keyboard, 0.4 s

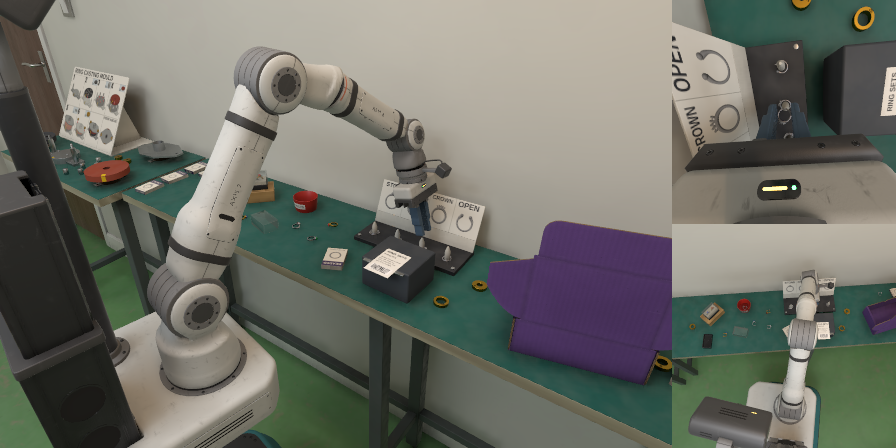R 187 569 962, 21 96 -17, -64 0 -77, 19. Base. Camera 1442, -2 50 87, 100 3 0

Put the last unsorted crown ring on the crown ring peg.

> d4 f3 s5 x3
